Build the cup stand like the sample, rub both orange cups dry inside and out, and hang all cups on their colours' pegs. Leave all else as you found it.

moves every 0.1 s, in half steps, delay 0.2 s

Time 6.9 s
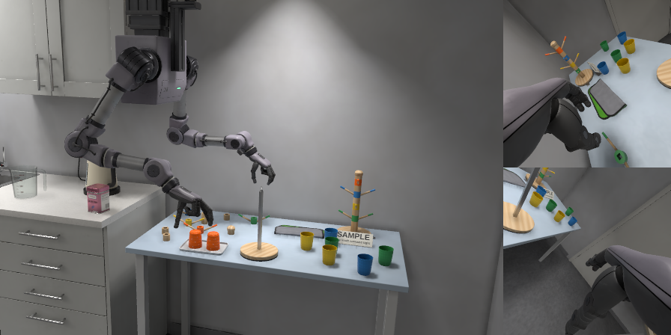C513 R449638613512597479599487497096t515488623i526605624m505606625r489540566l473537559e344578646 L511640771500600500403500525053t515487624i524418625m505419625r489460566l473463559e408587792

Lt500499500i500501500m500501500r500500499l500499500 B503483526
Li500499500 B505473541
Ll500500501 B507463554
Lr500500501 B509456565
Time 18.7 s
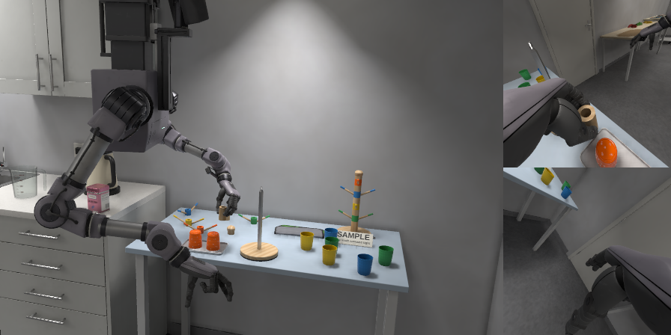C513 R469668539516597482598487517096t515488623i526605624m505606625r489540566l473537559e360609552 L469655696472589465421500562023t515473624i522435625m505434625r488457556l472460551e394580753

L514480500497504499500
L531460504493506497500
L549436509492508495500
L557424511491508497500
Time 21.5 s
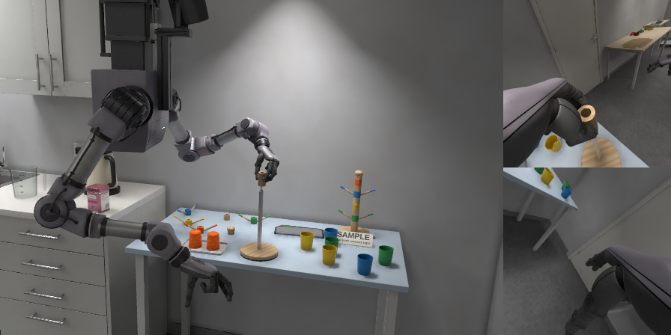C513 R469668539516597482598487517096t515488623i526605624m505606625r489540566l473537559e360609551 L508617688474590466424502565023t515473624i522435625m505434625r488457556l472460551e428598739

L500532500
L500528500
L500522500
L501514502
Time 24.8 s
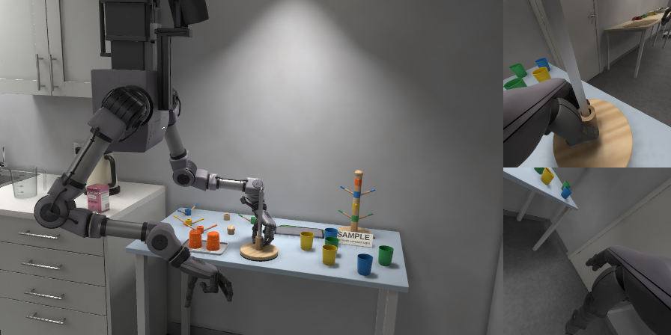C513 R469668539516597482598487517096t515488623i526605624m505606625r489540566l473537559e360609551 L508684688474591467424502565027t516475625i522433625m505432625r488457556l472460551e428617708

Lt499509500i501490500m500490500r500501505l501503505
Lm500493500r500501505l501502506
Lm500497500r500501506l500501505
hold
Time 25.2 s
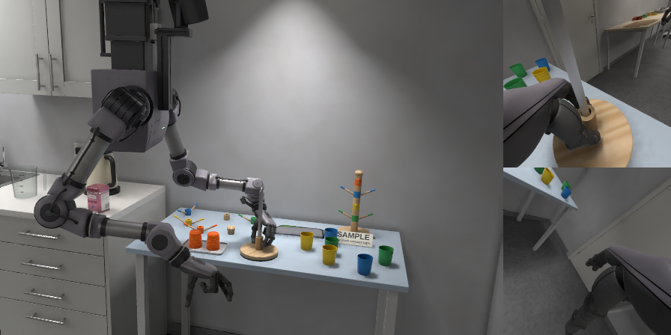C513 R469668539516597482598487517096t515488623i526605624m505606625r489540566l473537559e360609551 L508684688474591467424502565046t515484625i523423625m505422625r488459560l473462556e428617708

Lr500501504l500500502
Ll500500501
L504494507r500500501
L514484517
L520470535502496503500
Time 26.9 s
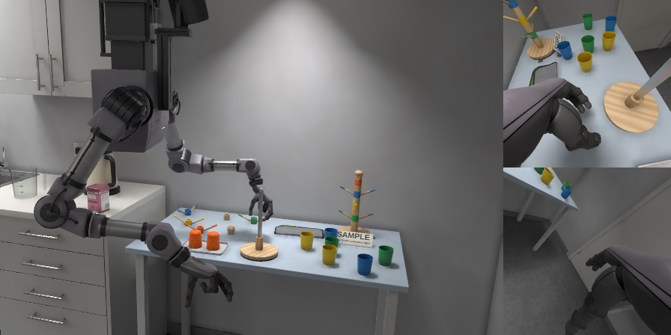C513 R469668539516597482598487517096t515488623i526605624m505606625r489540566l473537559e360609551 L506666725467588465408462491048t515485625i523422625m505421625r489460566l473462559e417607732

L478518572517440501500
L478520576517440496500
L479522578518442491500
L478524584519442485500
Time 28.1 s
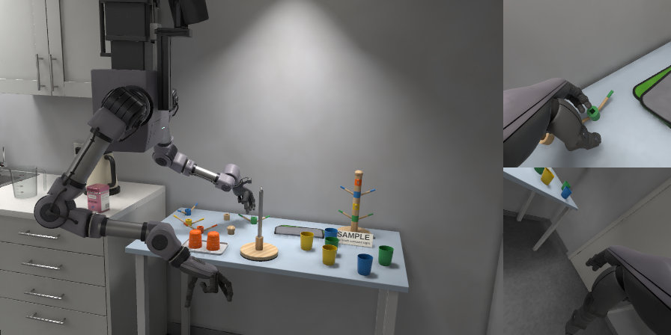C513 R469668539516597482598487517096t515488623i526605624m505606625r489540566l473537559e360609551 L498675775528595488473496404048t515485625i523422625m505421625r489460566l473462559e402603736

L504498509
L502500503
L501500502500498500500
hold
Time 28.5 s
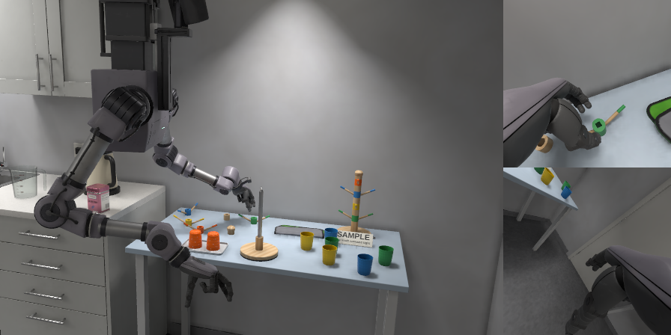C513 R469668539516597482598487517096t515488623i526605624m505606625r489540566l473537559e360609551 L499675779535593493480500402048t515485625i523422625m505421625r489460566l473462559e402603735

hold
L504516502
L508532505
L512546504
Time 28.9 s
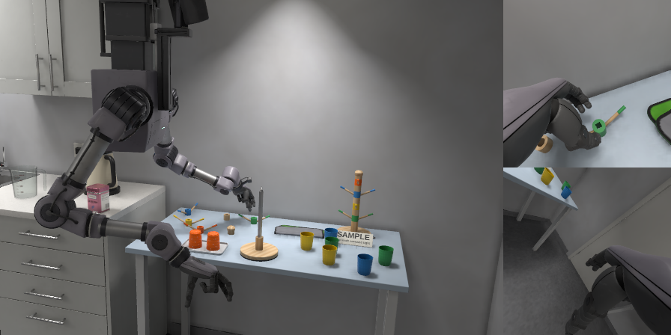C513 R469668539516597482598487517096t515488623i526605624m505606625r489540566l473537559e360609551 L499676780535593493481500402048t515485625i523422625m505421625r489460566l473462559e403604734

L512550504
L512548504
L510540501
L507528500
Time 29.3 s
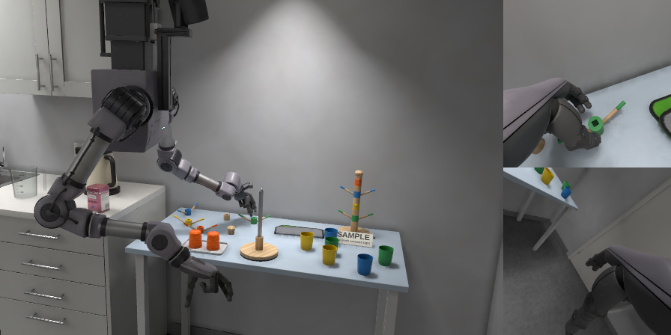C513 R469668539516597482598487517096t515488623i526605624m505606625r489540566l473537559e360609552 L501684781535593493481500402048t515485625i523422625m505421625r489460566l473462559e411609728

L503516501
L502506499
hold
L500500500
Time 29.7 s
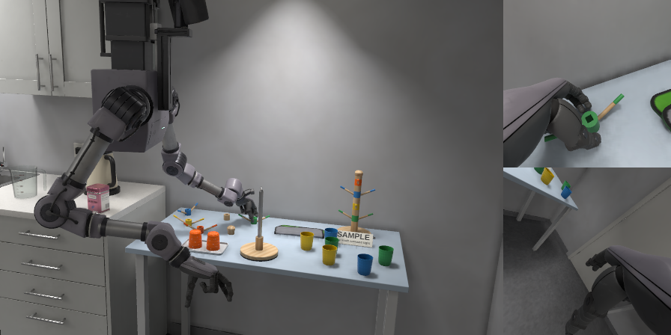C513 R469668539516597482598487517096t515488623i526605624m505606625r489540566l473537559e360609551 L502690781535593493481500402048t515485625i523422625m505421625r489460566l473462559e415611725

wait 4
L499500503
hold
hold
hold
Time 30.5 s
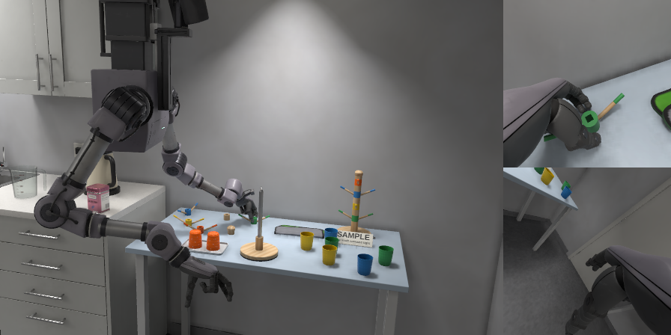C513 R469668539516597482598487517096t515488623i526605624m505606625r489540566l473537559e360609551 L502690781535593493481500402048t515485625i523422625m505421625r489460566l473462559e415611726

Lt500498500i500502500m500502500
L502502499t500494500i500505500m500505500
L502504499
L502504499t500495500i500505500m500505500
L500504500t500495500i500505500m500505500
L500504500t500495500i500505500m500505500
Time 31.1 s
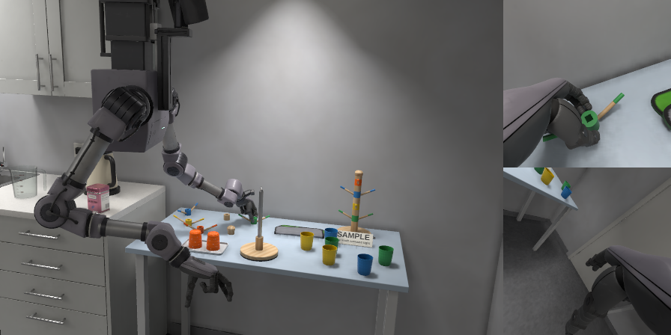C513 R469668539516597482598487517096t515488623i526605624m505606625r489540566l473537559e360609551 L503690781535593493481500402038t515480625i523427625m505426625r489460566l473462559e415611725

Lt500495500i500505500m500505500
Lt500494500i500505500m500505500
Lt500494500i500505500m500505500
Lt500498499i500501500m500501500
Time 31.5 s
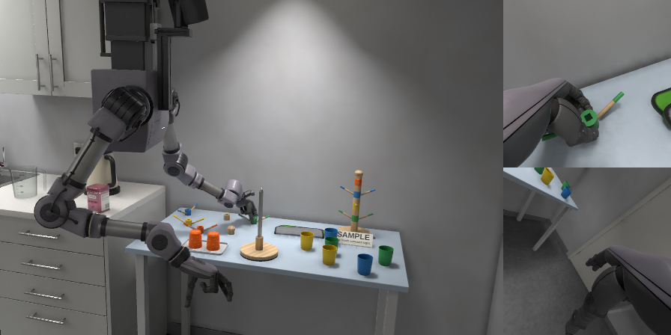C513 R469668539516597482598487517096t515488623i526605624m505606625r489540566l473537559e360609551 L503691781535593493481500402028t515475625i522432626m505432625r489460566l473462559e416611725

Lt500493498i500503499m500502499r500500499
Lt501489497i500505498m500503498r500500497l500500498
Lt501486497i500506498m500505498
Lt501487497r500500497l500500497
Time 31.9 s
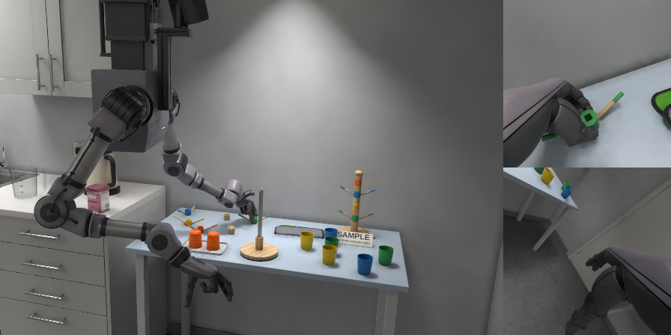C513 R469668539516597482598487517096t515488623i526605624m505606625r489540566l473537559e360609551 L503691781535593493481500402026t515474625i522433625m505433625r489460565l473462559e416611725

Li499506499r500500497
Lm500506498l500500498
Lr500500497l500500498
L501496502
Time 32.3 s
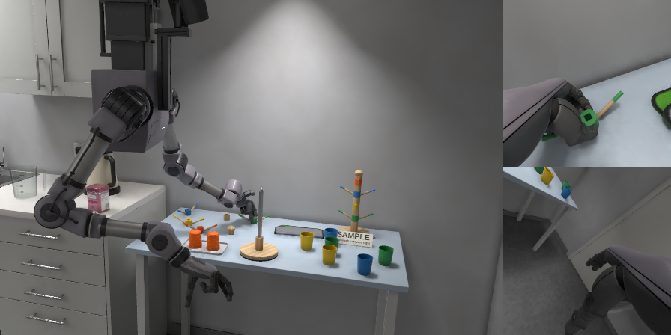C513 R469668539516597482598487517096t515488623i526605624m505606625r489540566l473537559e360609551 L503691781535593493481500402025t515473624i522433625m505433625r489460561l473462556e416611725

L507474500r500499497l500499498
L514446496498504504500
L529428486494512506500r500499498l500499498
L543424474489522509500
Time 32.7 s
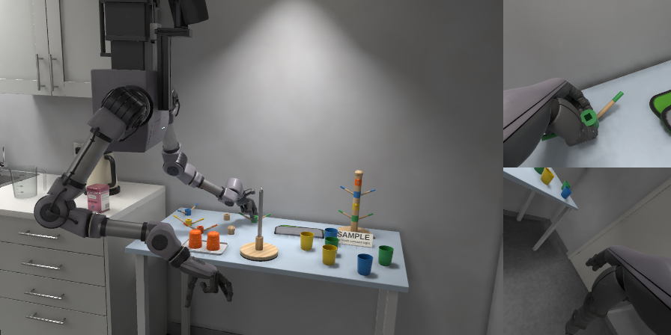C513 R469668539516597482598487517096t515488623i526605624m505606625r489540566l473537559e360609551 L504685780534594492480499402025t515473624i522433626m505433625r488459558l473461554e414610727

L560424454484534513500r500499499l500499498
L570430435482544516500
L567440420481552515500
L562442407482556512500t502488497r500499499l500499499
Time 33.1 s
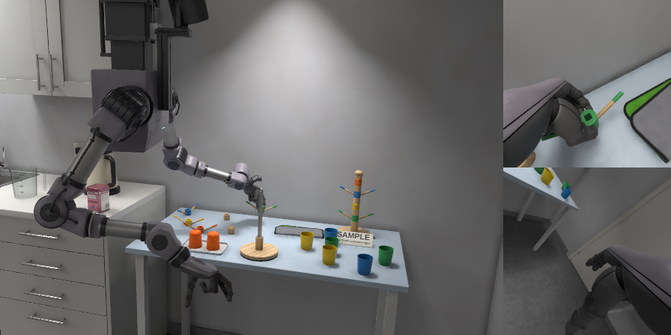C513 R469668539516597482598487517096t515488623i526605624m505606625r489540566l473537559e360609551 L515671771523595477460488409025t515473624i522433626m505433625r488458557l472460552e417605734

L551444402483558506500
L543444401485560503500
L534444402486560500500
L528440400487560499500
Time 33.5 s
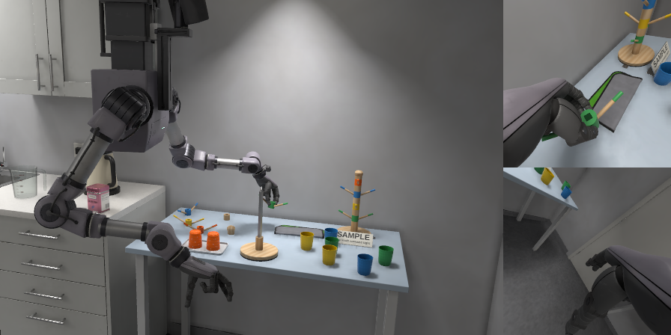C513 R469668539516597482598487517096t515488623i526605624m505606625r489540566l473537559e360609551 L525659751505592461429476434025t515473624i522433626m505433625r488457556l472460551e424603734

L519440404490560495500
L513438406490560492500
L505434409492560491500
L500432412492560488500
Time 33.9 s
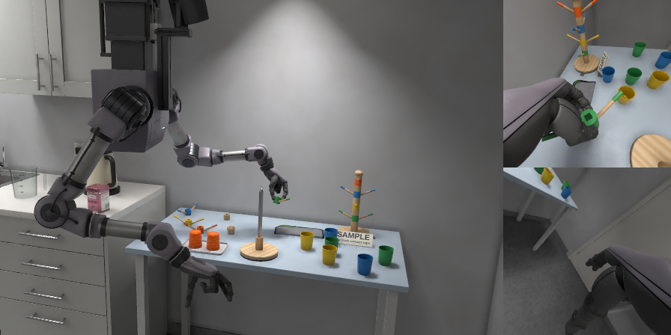C513 R469668539516597482598487517096t515488623i526605624m505606625r489540566l473537559e360609552 L529646730489589456407475472025t516473624i522433626m505433625r488457556l472460551e429602734

L493434419494558487500
L484434424494558487500
L476432427496558486500
L471432430497558485500
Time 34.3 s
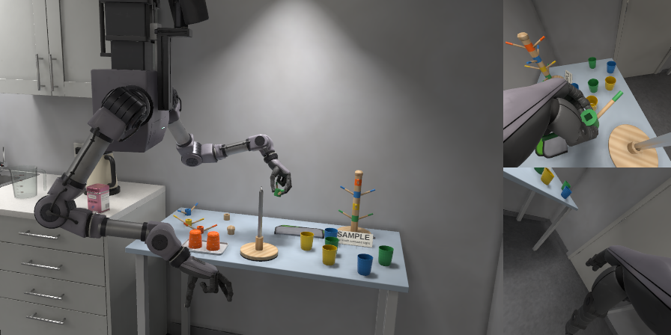C513 R469668539516597482598487517096t515488623i526605624m505606625r489540566l473537559e360609551 L527632713479589460403484515025t516473624i522433626m505433625r488457556l472460551e433601734

L466436436497556485500
L460440442497554485500
L458444451497550485500
L462454460500544488500
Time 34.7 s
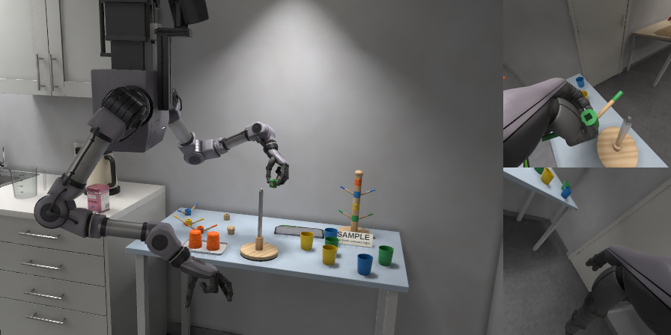C513 R469668539516597482598487517096t515488623i526605624m505606625r489540566l473537559e360609551 L519618700474592469415494553025t516473624i522433626m505433625r488457556l472460551e435599736

L473468473500530493500t500489497i499507498
L484482482499518496500
L492490491499510498500
hold
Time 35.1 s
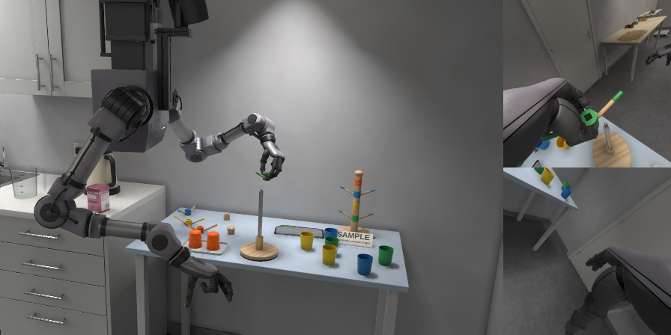C513 R469668539516597482598487517096t515488623i526605624m505606625r489540566l473537559e360609551 L513611693474593475430500572025t515474624i522433625m505433625r488457556l472460551e436597737

hold
hold
hold
L500500500
L495504496
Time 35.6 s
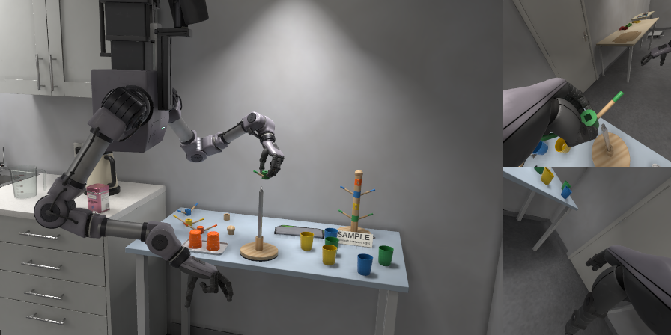C513 R469668539516597482598487517096t515488623i526605624m505606625r489540566l473537559e360609551 L513611693474593476432500573025t515474624i522433625m505433625r488457556l472460551e436597737

L487512487
L481522481
L481528481499500498500
L486530485
L492532491
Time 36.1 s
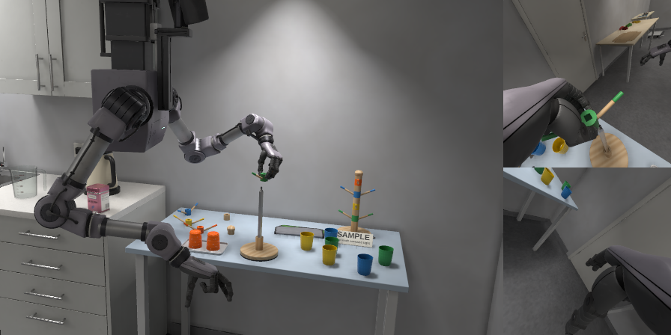C513 R469668539516597482598487517096t515488623i526605624m505606625r489540566l473537559e360609551 L510614690474593476432500573025t515474624i522433625m505433625r488457556l472460551e433599736

L498532497
L500532500
L500530500
L500530500
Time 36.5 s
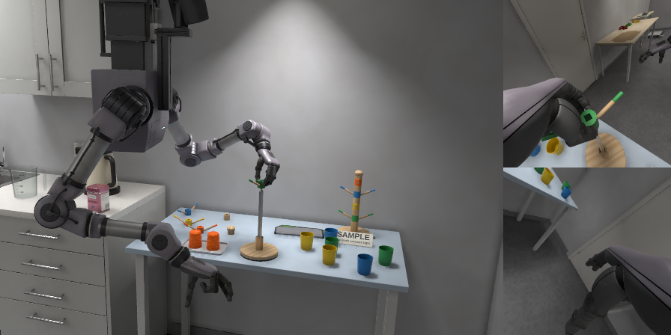C513 R469668539516597482598487517096t515488623i526605624m505606625r489540566l473537559e360609551 L509620689474593475432501573025t515474624i522433625m505433625r488457556l472460551e430603733

L500524500
L500516500
L500508500t502488497
L500504500
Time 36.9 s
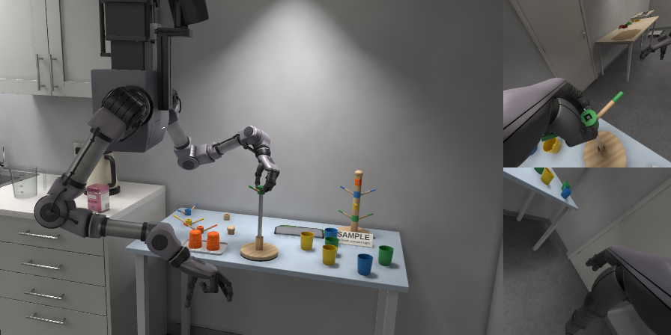C513 R469668539516597482598487517096t515488623i526605624m505606625r489540566l473537559e360609551 L509626689474593475432501573025t515474624i522433625m505433625r488457556l472460551e429605731

hold
hold
L500526500
L500554500
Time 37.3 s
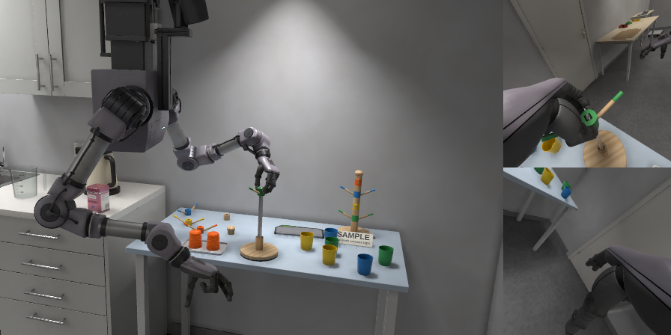C513 R469668539516597482598487517096t515488623i526605624m505606625r489540566l473537559e360609551 L509627689475593475432501573025t515474624i522433625m505433625r488457556l472460551e429605730

L500580500
L500594500
L498604501
L500608500
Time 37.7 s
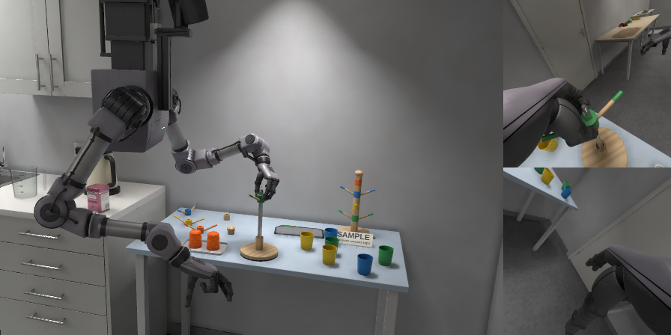C513 R469668539516597482598487517096t515488623i526605624m505606625r489540566l473537559e360609551 L509639689474593475432501573025t515474624i522433625m505433625r488457556l472460551e426611723

L500606500
L500596500
L498576501
L500558500
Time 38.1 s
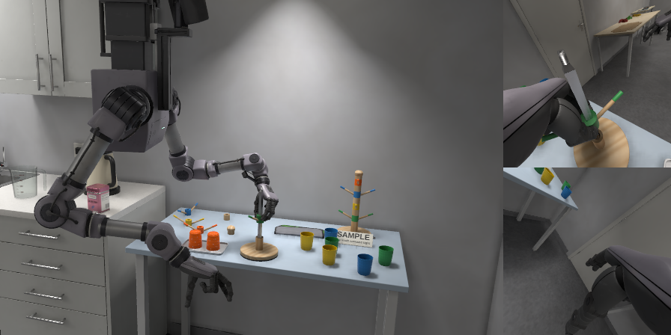C513 R469668539516597482598487517096t515488623i526605624m505606625r489540566l473537559e360609552 L509661689474593475432501573025t515474624i522433625m505433625r488457556l472460551e426615714

L500534500
L500518500
hold
hold
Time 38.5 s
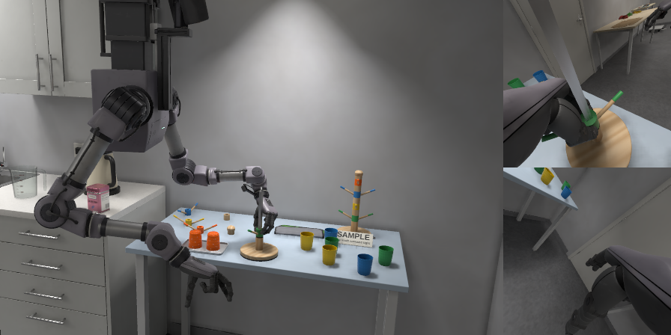C513 R469668539516597482598487517096t515488623i526605624m505606625r489540566l473537559e360609551 L509672689474593475432501573025t515473624i522433625m505433625r488457556l472460551e427616711

hold
Lt500491498i500505499m500504499
Lt500497500i500502500m500501500
Lt500501500i500499500m500499500
hold
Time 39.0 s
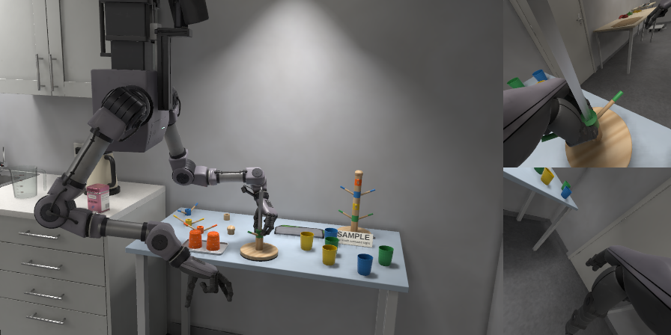C513 R469668539516597482598487517096t515488623i526605624m505606625r489540566l473537559e360609551 L509672689475593475432501573026t515474624i522433625m505433625r488457556l472460551e427617711

Lt500501500i500499500m500499500
Li500499500m500499500
Lt500503500i500497500m500497500
Lt500506500i501493500m500493500r500501503l500501502
Lt500509500i501491500m500491500r500501505l501502505
Lr500501505l501502506
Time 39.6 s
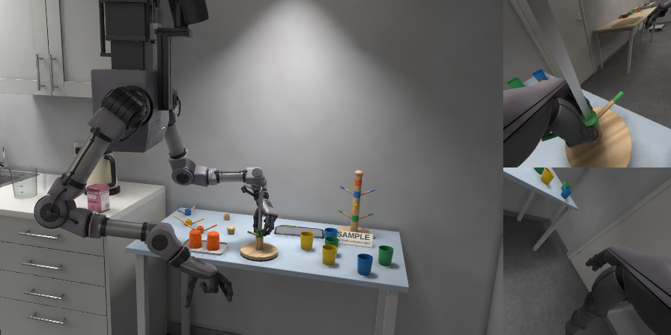C513 R469668539516597482598487517096t515488623i526605624m505606625r489540566l473537559e360609551 L509672689475593475432501573034t515478625i523429626m505429625r488457556l472460551e427617711

Lm500496500r500501506l501502506
Lr500501505l500501504
Lr500501504
hold
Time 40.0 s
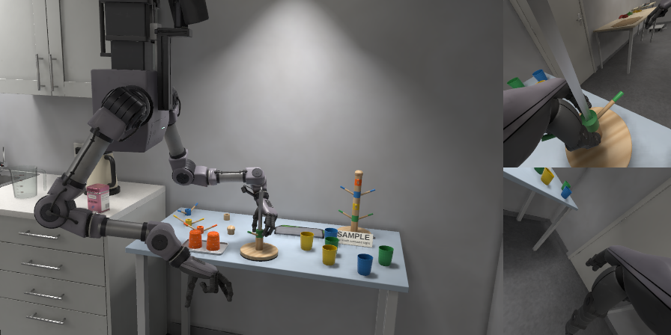C513 R469668539516597482598487517096t515488623i526605624m505606625r489540566l473537559e360609551 L509672689475593475432501573048t515485625i523422626m505422625r489459563l473463558e427617711

L501500502r500501501l500500501
L511490510
L523478521501498502500r500500501
L534466530504494507500
L540460536506486513500
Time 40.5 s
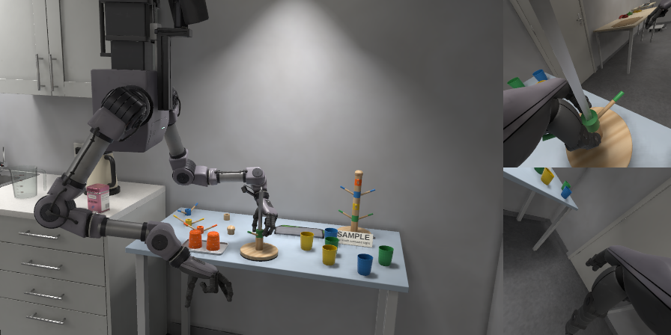C513 R469668539516597482598487517096t515488623i526605624m505606625r489540566l473537559e360609551 L510671690475593475432501573048t515485625i523422626m505422625r489460566l473463559e429616712

L544456538509476518500
L545456540514468522500
L542460542517460527500
L536466544519454529500
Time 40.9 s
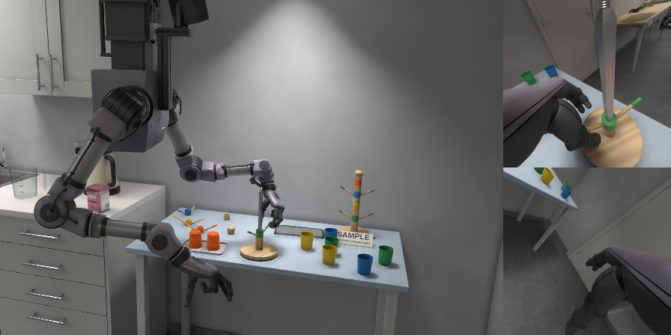C513 R469668539516597482598487517096t515488623i526605624m505606625r489540566l473537559e360609551 L519661699467591477421487561048t515485625i523422626m505422625r489460566l473463560e438612714

L526472547520450527500
L520478549519448526500
L512484552517448522500
L507490555516446518500
